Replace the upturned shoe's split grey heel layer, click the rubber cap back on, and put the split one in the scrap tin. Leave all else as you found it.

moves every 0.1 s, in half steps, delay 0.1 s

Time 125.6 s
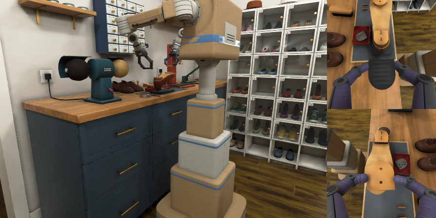C513 R510505668467582454419500559046t500467632i500530631e588439690 L472507613533582546581500442047t500532645i500469646e453452527

R442506411
R442506411
R439506411
R451514426
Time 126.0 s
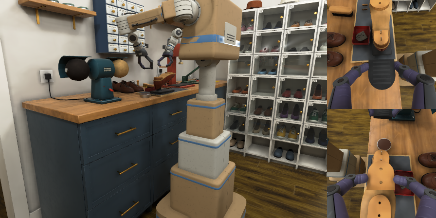C513 R497507648467582454419500559046t500467632i500530631e575443686 L472507613533582546581500442047t500532645i500469646e453452527

R468530447
R485540473
R497538491
R504526498
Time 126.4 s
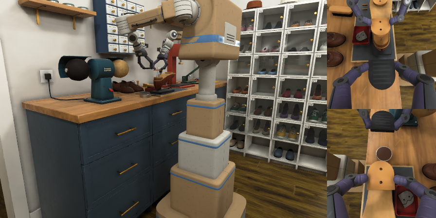C513 R488513637467582454419500559046t500467632i500530631e565448681 L472507613533582547581500442047t500532645i500469646e453452527

R503512499
Re494494498
hold
hold
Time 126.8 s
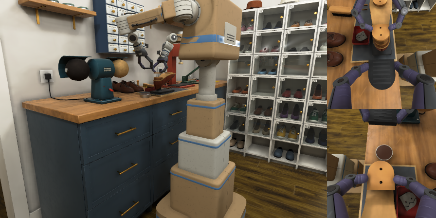C513 R488517637466582454419500559046t500467632i500530631e565450680 L472507613533582547581500442047t500532645i500469646e453452527

R503496499
hold
hold
R503496499
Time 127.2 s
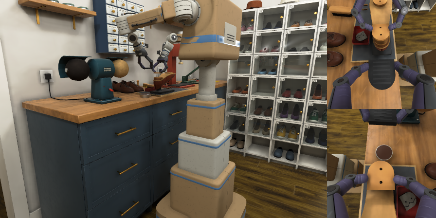C513 R488517637466582454419500559046t500467632i500530631e565449681 L472507613533582547581500442047t500532645i500469646e453452527

R504496501
Rt500512495
hold
hold
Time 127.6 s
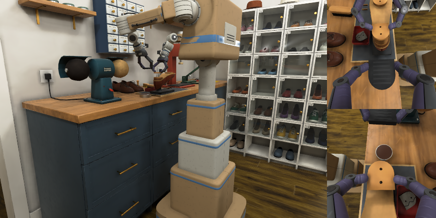C513 R489517637466582454419500559046t500467631i500530631e565449681 L472507613533582547581500442047t500532645i500469646e453452527

R502502497501502498500
R502506497502504494500
R502510497
R502512497501502498500
